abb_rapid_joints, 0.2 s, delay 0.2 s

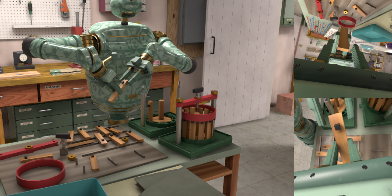R joints 117 76 -112 104 -70 86 -101, 426 -293 246, -6 67 -74, 100 9 0, 24. L joints 77 -3 -68 93 84 -65 21, 421 -241 278, 8 -83 -56, 100 10 -1, 45. Torso joints 319. Base. Camera 1511 -1031 570, -74 62 -26, 64 77 1
T_ROB_R: MoveAbsJ [116.5,75.8,-111.8,103.8,-69.9,85.6,-101.4], vmax, fine, tool0;
T_ROB_R: g_MoveTo 23.9;
T_ROB_L: MoveAbsJ [76.8,-2.6,-68.5,92.6,84.0,-65.4,20.8], vmax, fine, tool0;
T_ROB_L: g_MoveTo 45.0;
Set_torso [318.9];
Set_base [0.0,0.0,0.0];

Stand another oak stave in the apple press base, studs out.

T_ROB_R: MoveAbsJ [116.5,75.8,-111.8,103.9,-69.9,85.6,-101.3], vmax, fine, tool0;
T_ROB_R: g_MoveTo 0.0;
T_ROB_L: MoveAbsJ [76.3,-3.3,-68.8,91.7,83.1,-64.6,20.2], vmax, fine, tool0;
T_ROB_L: g_MoveTo 0.0;
Set_base [0.0,-0.1,0.0];
